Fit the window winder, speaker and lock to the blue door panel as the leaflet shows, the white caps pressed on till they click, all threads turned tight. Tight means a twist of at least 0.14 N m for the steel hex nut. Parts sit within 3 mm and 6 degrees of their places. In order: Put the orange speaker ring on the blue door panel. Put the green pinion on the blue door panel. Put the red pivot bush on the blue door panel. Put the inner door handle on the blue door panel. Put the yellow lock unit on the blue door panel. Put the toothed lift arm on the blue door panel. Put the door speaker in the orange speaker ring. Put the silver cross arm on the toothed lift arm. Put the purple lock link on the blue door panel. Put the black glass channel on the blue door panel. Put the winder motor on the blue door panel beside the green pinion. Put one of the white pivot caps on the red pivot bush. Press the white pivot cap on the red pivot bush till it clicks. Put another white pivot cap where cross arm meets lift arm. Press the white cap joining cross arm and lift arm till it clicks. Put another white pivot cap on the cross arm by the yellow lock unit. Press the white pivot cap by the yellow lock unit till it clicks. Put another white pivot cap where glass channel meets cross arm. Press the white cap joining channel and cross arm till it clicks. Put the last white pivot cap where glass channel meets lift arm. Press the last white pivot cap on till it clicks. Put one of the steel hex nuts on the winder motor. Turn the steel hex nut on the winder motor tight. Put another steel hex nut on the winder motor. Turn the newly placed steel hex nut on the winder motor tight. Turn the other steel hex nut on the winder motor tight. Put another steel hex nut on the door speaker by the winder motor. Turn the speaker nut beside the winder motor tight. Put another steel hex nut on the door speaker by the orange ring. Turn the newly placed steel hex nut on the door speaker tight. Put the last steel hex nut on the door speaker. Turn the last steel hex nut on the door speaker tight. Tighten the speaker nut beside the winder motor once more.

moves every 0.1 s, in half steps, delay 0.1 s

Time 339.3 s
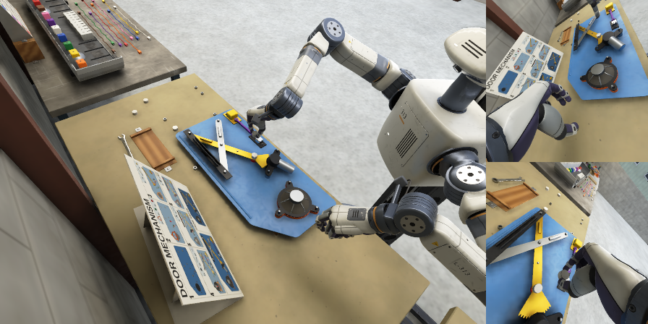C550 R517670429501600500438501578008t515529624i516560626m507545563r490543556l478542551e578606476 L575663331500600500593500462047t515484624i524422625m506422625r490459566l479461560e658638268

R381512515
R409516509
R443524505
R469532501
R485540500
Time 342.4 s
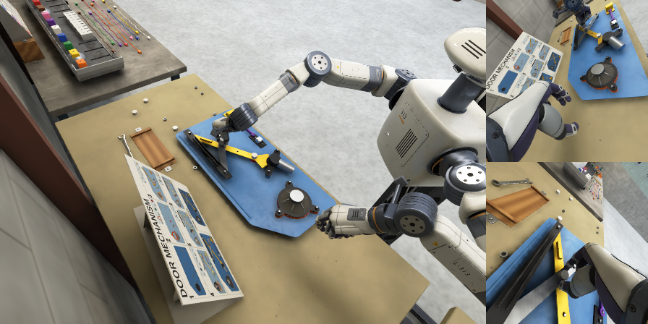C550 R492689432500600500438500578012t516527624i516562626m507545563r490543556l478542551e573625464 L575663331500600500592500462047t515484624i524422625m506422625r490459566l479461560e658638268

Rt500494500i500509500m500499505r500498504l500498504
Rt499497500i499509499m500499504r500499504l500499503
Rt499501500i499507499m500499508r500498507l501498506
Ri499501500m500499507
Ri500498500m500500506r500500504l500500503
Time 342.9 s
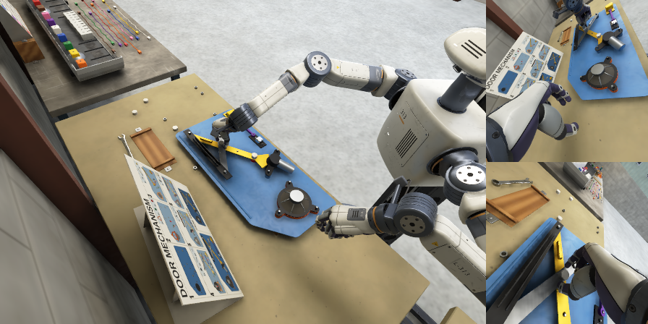C550 R492689432500600500438500578018t515525624i515571625m507543572r490540563l479540557e573625464 L575663331500600500592500462047t515484624i524422625m506422625r490459566l479461560e658638268

R500498500m500500502r500500502l500500502
R500492500i500498500m500500502r500500502l500500502e501490496
R500484500l501499502
R500478500r500500502
R500480500
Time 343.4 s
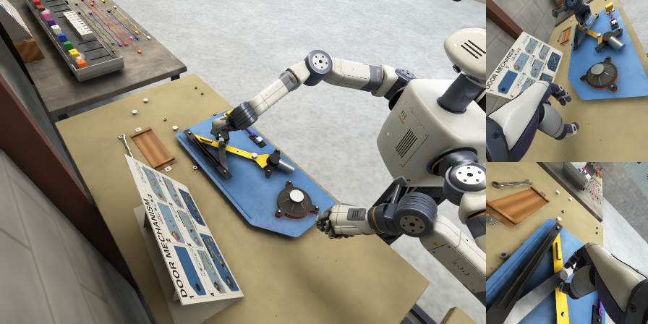C550 R492687432500600500438500578016t515525624i515569625m507543574r490541565l479539559e573623464 L575663331500600500592500462047t515484624i524422625m506422625r490459566l479461560e658638268

R500486500
hold
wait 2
Rt500504500i500495500
hold
Rt500504500i500495500
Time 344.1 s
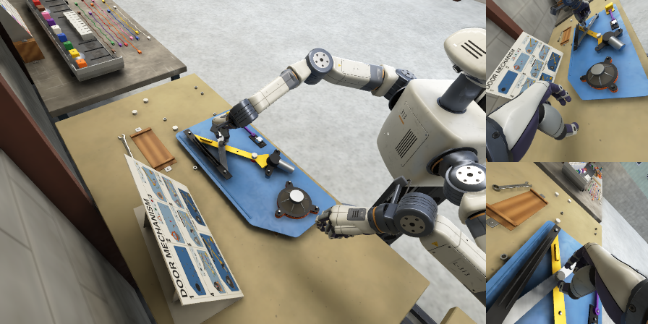C550 R492685432500600500438500578013t515527624i515567625m507543574r490541566l479539559e573622464 L575663331500600500592500462047t515484624i524422625m506422625r490459566l479461560e658638268

Rt500504500i500495500
Ri501495500
Rt500503500i501495500
Rt500503500i501495500
Rt500504500i500495500
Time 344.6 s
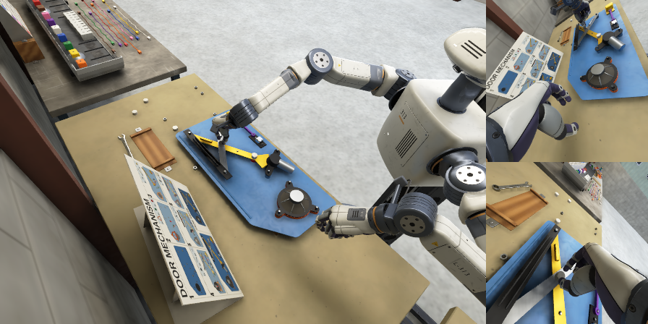C550 R492685432500600500438500578005t515532624i516560625m507543574r490541566l479539559e573622464 L575663331500600500592500462047t515484624i524422625m506422625r490459566l479461560e658638268

Rt500504500i500495500
Rt500504500i500495500
Rt500504500i501495500
Rt500504500
Rt500504500
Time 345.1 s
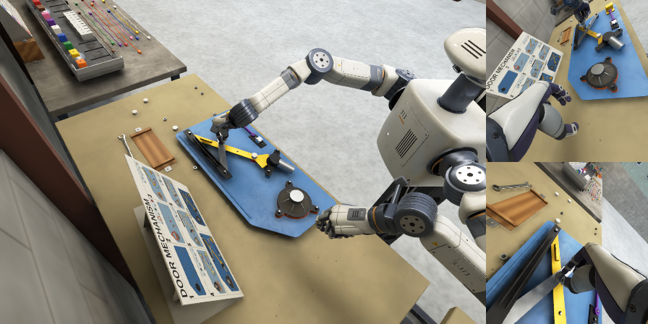C550 R492685432500600500438500578000t515538624i516553626m507543574r490541566l479539559e573622464 L575663331500600500592500462047t515484624i524422625m506422625r490459566l479461560e658638268

Rt500504500
Rt500505500
Rt500504499i501494498m499500499r500500499
Rt500504498m500500497r500500497l500500498
Rl500500497
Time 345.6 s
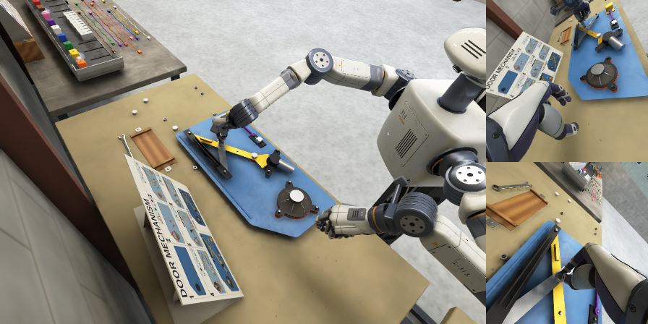C550 R492685432500600500438500578000t515540625i517552626m506543574r490541566l479539559e573622464 L575663331500600500592500462047t515484624i524422625m506422625r490459566l479461560e658638268

Rm500500497r500500497
Rm500500497r500500497l500501498
Rl500501498
R500502500r500501498
R500508500m500501499
R500516500
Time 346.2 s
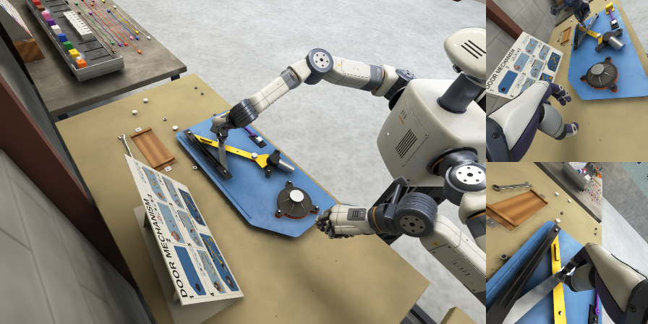C550 R492685432500600500438500578000t515540624i517551625m506543569r490541561l478540555e573622464 L575663331500600500592500462047t515484624i524422625m506422625r490459566l479461560e658638268

R498520501
R500528500t501509498i501491497
R500536500t501512496i501488495m500500498r500501498l500501498
R501544502i502488495m500500497r500500497
R501552502r499501497
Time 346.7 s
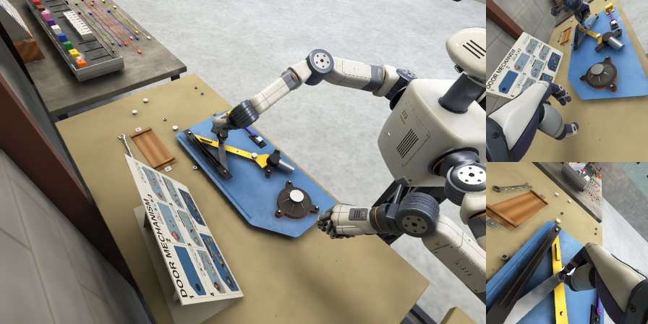C550 R492686432498600499438499578000t515540624i517550625m506544567r490542560l478541554e573623464 L576663330500600501593501462047t515484624i524422625m506422625r490459566l479461560e658638268

R499558502m500500497r499501497l500501498
hold
hold
hold
R498544501m500501499
R498528501
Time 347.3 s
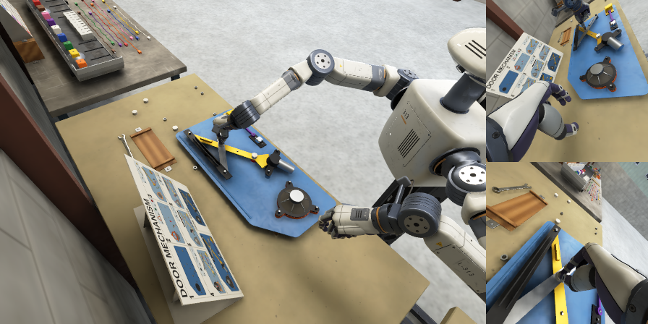C550 R493686432497600499438499578000t515540624i517550625m506544564r490543556l478542552e573624464 L577663330499600501592501462047t515484624i524422625m506422625r490459566l479461560e658638268

R496510501
R498490501e503484495
R498468501501500498500l500500499
R500446500
R502446499
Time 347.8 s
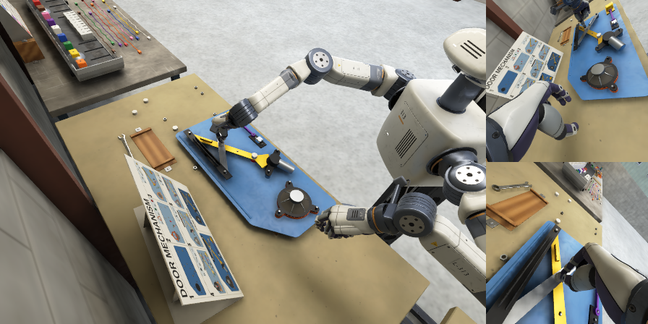C550 R492681432500600499438500578000t515540624i518550625m506545563r490543556l478542551e574620464 L575663331500600500592500462047t515484624i524422625m506422625r490459566l479461560e657638268

R502460499l501500500
R500480500
hold
R500500500
hold
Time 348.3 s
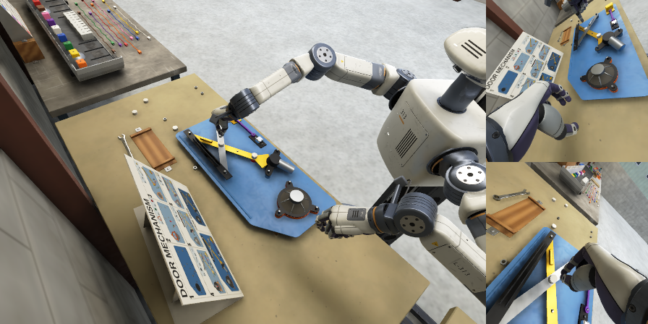C550 R492675432500600499438500578000t515540624i518550625m506545563r490543556l478542551e574617464 L575663331500600500592500462047t515484624i524422625m506422625r490459566l479461560e658638268

R500500500t501503499i500497499m500500499r500501499
Rm500499501r500500501l501499501 B501498504
Ri500497499m500499503r500499502l501499502 B506491515
Rt500503499m500499504r500498503l501499503 B513482532
Rm500500503r500499503 B519473548
Rm500500502 B523465560
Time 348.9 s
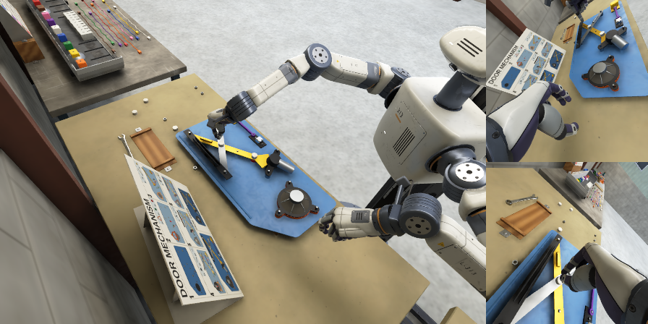C550 R486675423500600500431500573000t515540624i517551625m506544566r490542559l479541553e565617461 L578663328500600501595500470047t515484624i524422625m506422625r490459566l479461560e665638274

Rl500500501 B524460566
Ri501497499m500500501 B523457569
B520457568
B516460562
B512466552
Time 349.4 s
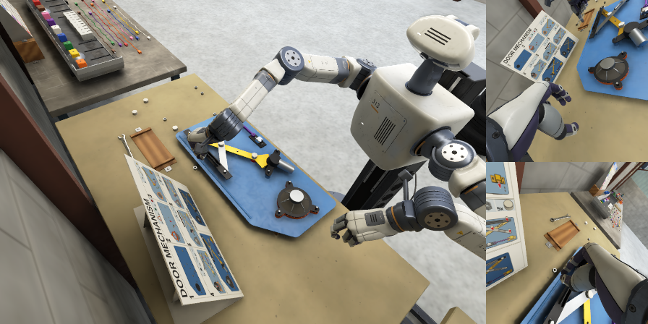C550 R474675395500600500415500552000t515540624i518551626m506544568r490542560l478541554e542618453 L587663328500600500600500496047t515484624i524422625m506422625r490459566l479461560e684638296

B508475539
B503486522
hold
hold
hold
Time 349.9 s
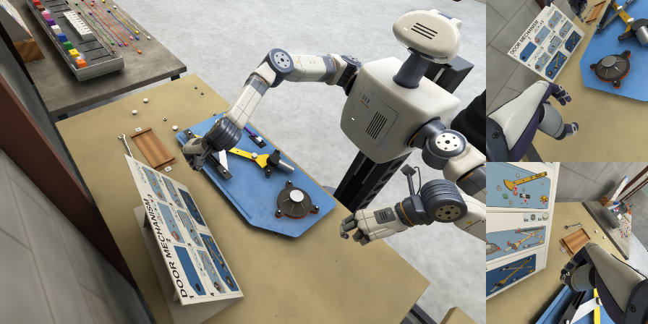C550 R474675389500600499412500547000t515540624i518551626m506544568r490542560l478541554e536618451 L591663329500600500600500502047t515484624i524422625m506422625r490459566l479461560e690638304

hold
hold
hold
hold
hold
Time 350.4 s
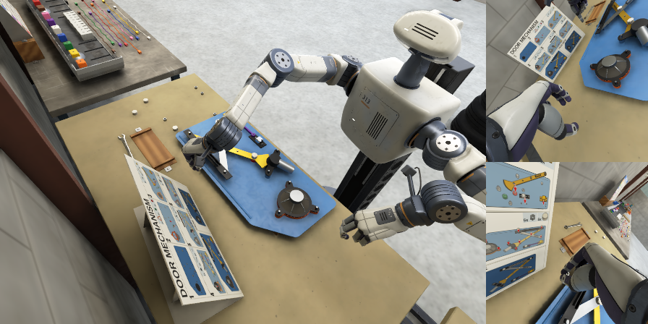C550 R474675389500600499412500547000t515540624i518551626m506544568r490542560l478541554e536618451 L590663329500600500600500502047t515484624i524422625m506422625r490459566l479461560e690638304

hold
hold
R490500522500494500500
R479500548500488500500t501498499i500502500m500499502r500499501l501500501
R462498582500480500500t500488500i498513501m500499504r500498503l500500502
R453498606500474500500t500481500i498522501m500500506r500498504e472480615
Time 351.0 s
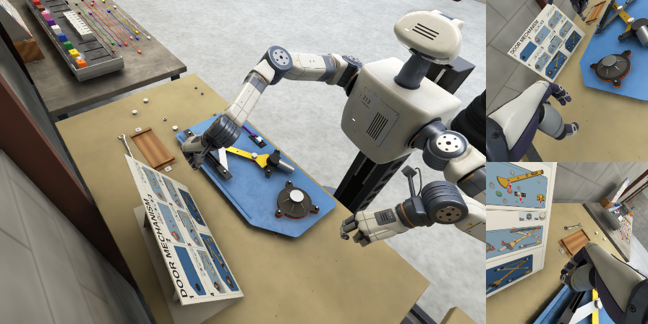C550 R470675397500600500409500541000t515537623i518554626m506543570r490541561l479540555e533616460 L590663328500600501600500502047t515484624i524422625m506422625r490459566l479461560e690638304

R445500623500470500500i498520500m500500505l500500502e477484630
R443500630500468500500m500500502r500500502e484494634
R441500631500468500500i499504499m500500501r500500502l500500502e493502630
R441500631500468500500e501508621
R442500633500468500500i499500500r500501501e507514613
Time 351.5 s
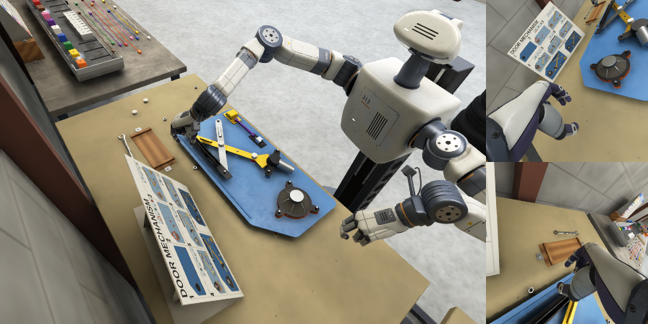C550 R458675425500600500402500518023t515521624i515574626m506543574r490540565l478540558e530615492 L590663329500600501600500502047t515484624i524422625m506422625r490459566l479461560e691638304

R443500630500468500500i500499500r500501501l501499501e512520603
R443500628500468500500t500501501e515524592
R448504618500470500500e511528572
R459514592500476500500l500499501e509526550
R472526561501484502500e505522530
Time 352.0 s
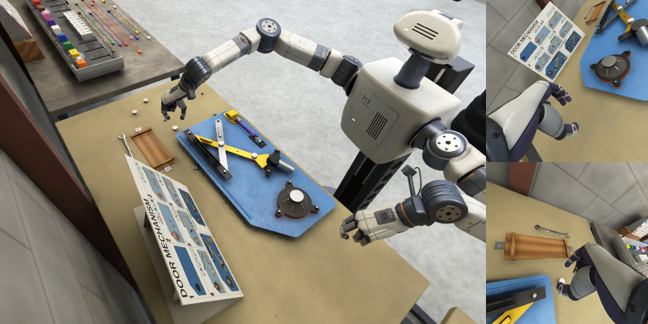C550 R443676458501600500401500490022t515521625i515573626m506543574r490540566l479539559e533620512 L590663329500600500600500502047t515484624i524422625m506422625r490459566l479461560e690638304

R485536532501492502500
R493544517500496500500
R498550507
R499554502
R500554500
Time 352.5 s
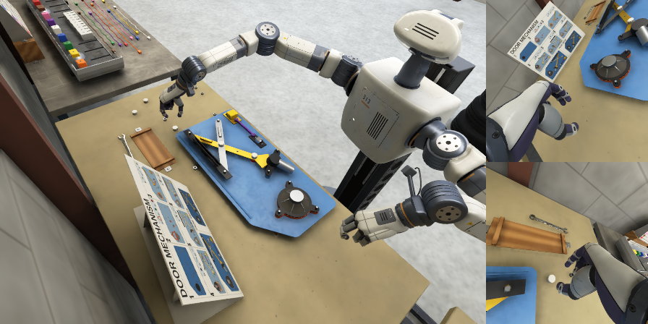C550 R441686463500600500401500485022t515521625i515573626m506543574r490540566l478539560e532626514 L590663329500600500600500502047t515484624i524422625m506422625r490459566l479461560e691638304

R499546498
R499528498
R500512500
hold
hold
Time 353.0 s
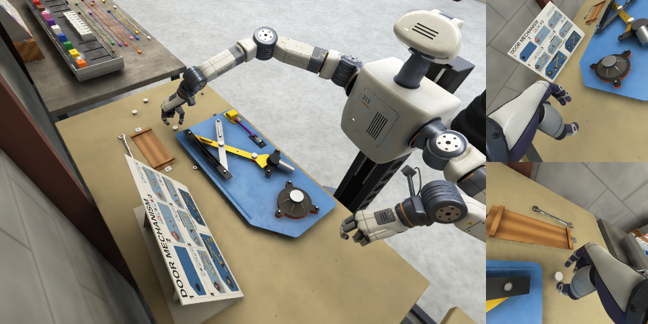C550 R441693463500600500401500486022t515521625i515573626m506543574r490540566l478539560e532629513 L590663329500600500600500502047t515484624i524422625m506422625r490459566l479461560e690638304

hold
R499510498
R499522498501500502500
R501526498
R500524500
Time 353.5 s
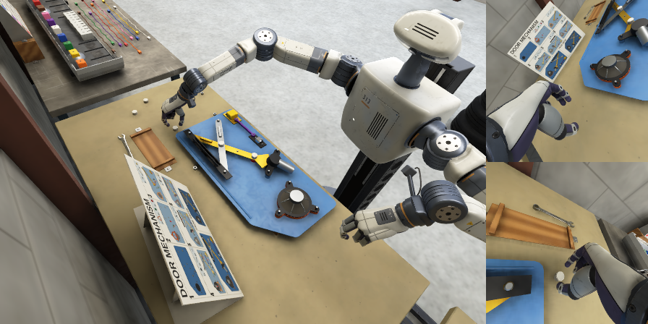C550 R441697462499600500401499486022t515521625i515573626m506543574r490540566l478539560e532630513 L590663329500600500600500502047t515484624i524422625m506422625r490459566l479461560e690638304

R500522500e496504493
R500520500e496504493
Re499498496
R500504500
hold
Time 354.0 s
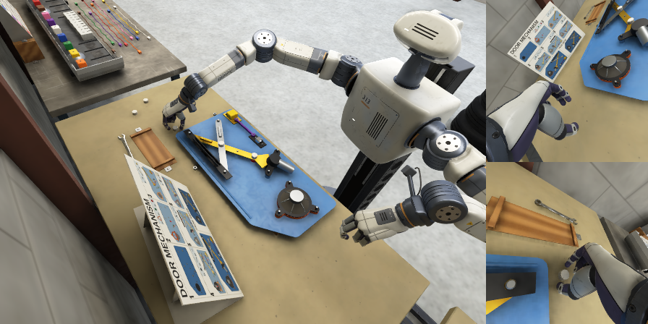C550 R441700462499600500401499486022t515521625i515573626m506543574r490540566l478539560e531630512 L590663329500600500600500502047t515484624i524422625m506422625r490459566l479461560e690638304

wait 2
Rt501506500i500495500
hold
Ri500495500
Rt500506500i500494500
Rt500506500
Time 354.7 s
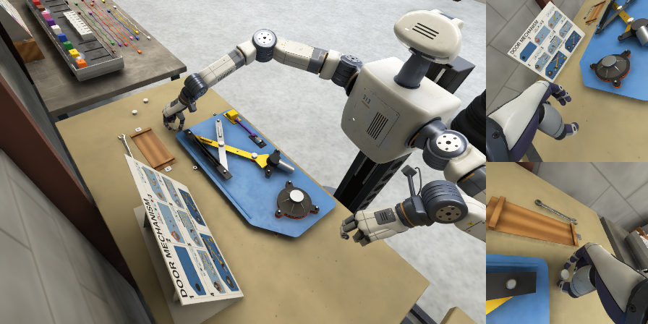C550 R441700462499600500401499486014t515526625i515568626m506543574r490540566l478539560e531630512 L590663329500600500600500502047t515484624i524422625m506422625r490459566l479461560e690638304

Ri500494500
Rt500506500i500494500
Rt500503499i500498499
Rt500508498i501494498m500500499r500500499l501500499
Rt501512496i502490497m500500497r500500497l501500497
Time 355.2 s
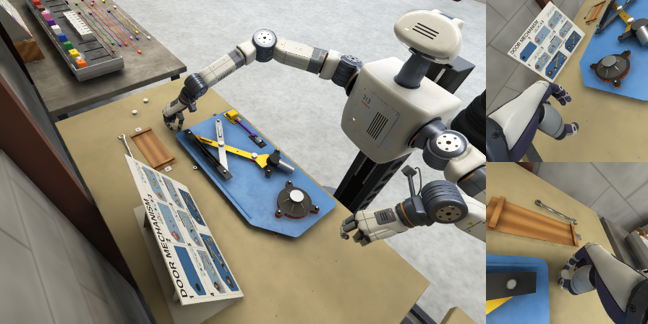C550 R441700462499600500401499486008t515531625i515563625m506544574r490540566l479539560e531630512 L590663329500600500600500502047t515484624i524422625m506422625r490459566l479461560e690638304

Rt501515495i502487496
Rt501514496m500500497r500500497l501500497
Ri502486496m500500497r500500497l501500497
Rm500500497
Rm500500497r500500497l500500498
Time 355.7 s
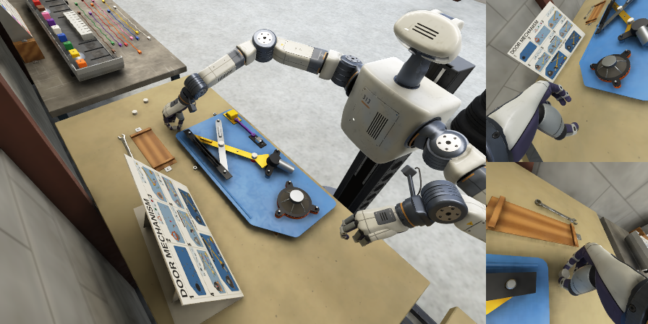C550 R441700462499600500401499486006t515532624i516562626m507544569r490540562l479539555e531630512 L590663329500600500600500502047t515484624i524422625m506422625r490459566l479461560e690638304

Rm500500497r500500497l500500498
hold
Rm500500497r500501497l500501498
hold
Rm500500497
hold
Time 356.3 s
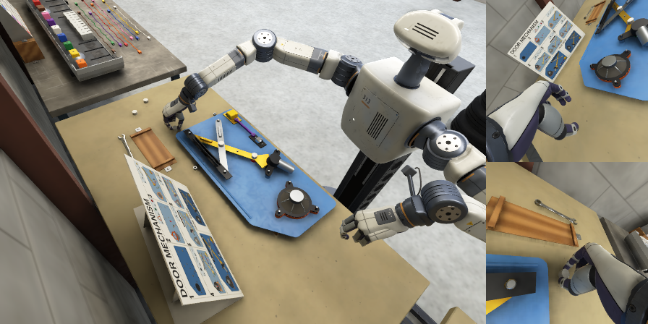C550 R441700462499600500401499486006t515532624i516562626m507544564r490541557l479540552e531630512 L590663329500600500600500502047t515484624i524422625m506422625r490459566l479461560e690638304

R500500500m500501498r500501499l500501499
R500488500
R500474500
R500456500r499501499l500501500
R500442500
R500420500
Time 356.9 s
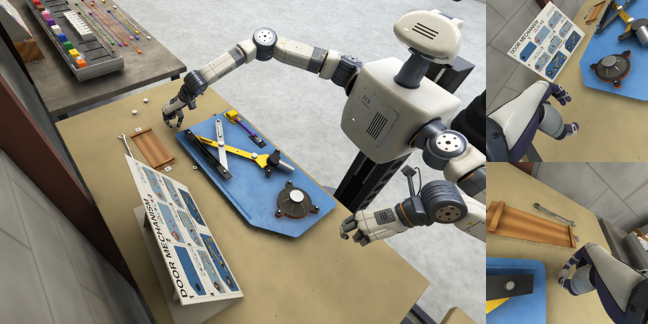C550 R441693462499600500401499486006t515532624i516562626m507545563r490542556l478542551e532628514 L590663329500600500600500502047t515484624i524422625m506422625r490459566l479461560e690638304

R499404498
R499402498e506462500
R500410500e505462496
R502432499
R500452500
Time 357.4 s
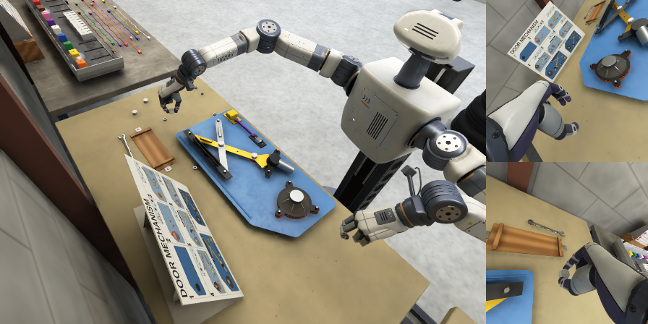C550 R441672462499600500401499486006t515532624i516562626m507545563r490542556l478542551e534619514 L590663329500600500600500502047t515484624i524422625m506422625r490459566l479461560e690638304

R500478500
hold
R500500500
hold
hold
R521502502
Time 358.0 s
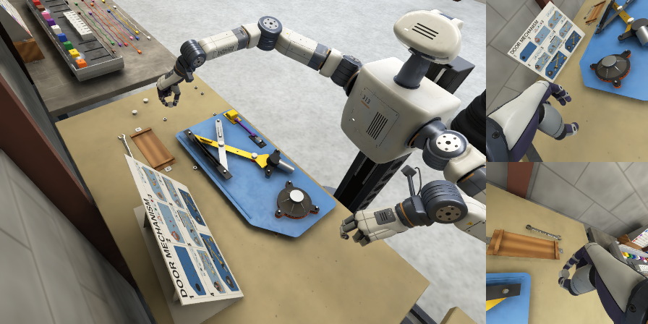C550 R441668462499600500401499486006t515532624i516562626m507545563r490542556l478542551e534619514 L590663329500600500600500502047t515484624i524422625m506422625r490459566l479461560e690638304

R547504504t502513496r500501500
R578504508
R600504512e540492576
R617506513e548498582
R627508512e549508579
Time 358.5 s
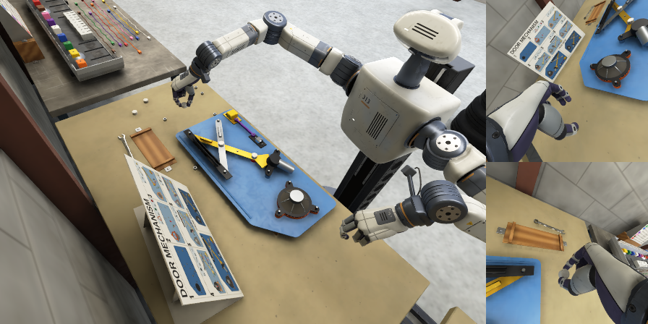C550 R460669464499600500401499486006t516532624i516562626m507545563r490543556l478542551e542617529 L590663329500600500600500502047t515484624i524422625m506422625r490459566l479461560e690638304

R627510512e549514573
R618510510
R588516509
R560522505
R532530503
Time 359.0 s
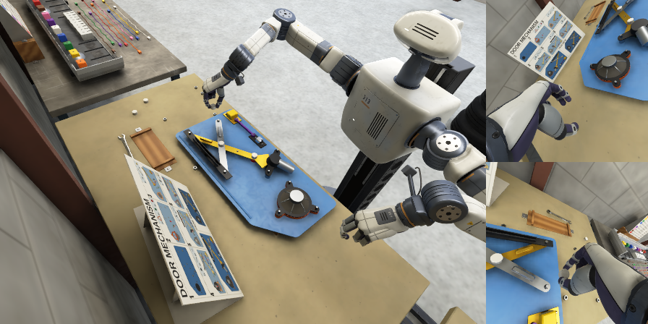C550 R486673466499600500401499486006t516532624i516562626m507545563r490543556l478542551e551622543 L590663329500600500600500502047t515484624i524422625m506422625r490459566l479461560e690638304

R518534503
R509540502501498498500
R504542501
R500542500
R498536501
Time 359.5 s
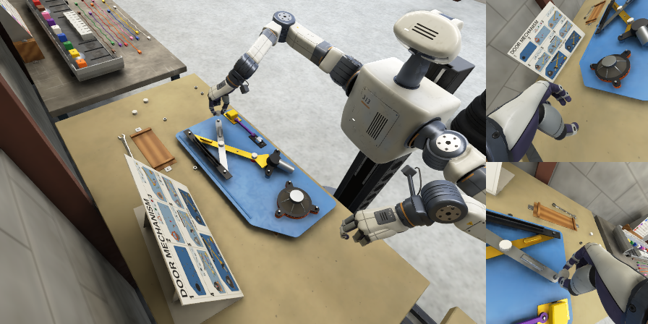C550 R488683467500600501401500485006t516532624i516562626m507545563r490543556l478542551e552625544 L590663329500600500600500502047t515484624i524422625m506422625r490459566l479461560e690638304

R500524500
hold
hold
hold
hold
R499504498498502501500
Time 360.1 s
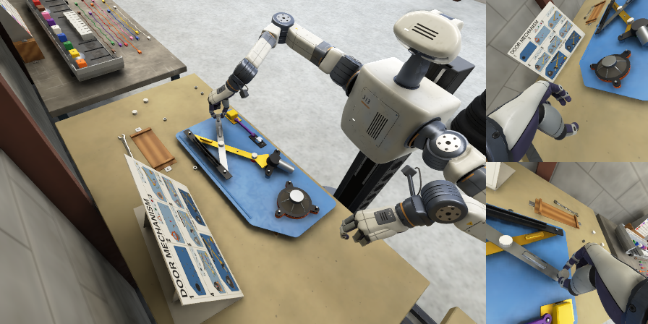C550 R488685466500600500401500485006t516532624i516562626m507545563r490543556l478542551e551626544 L590663329500600500600500502047t515484624i524422625m506422625r490459566l479461560e690638304

R499508498
R499508498
hold
hold
hold
R500504500501500502500
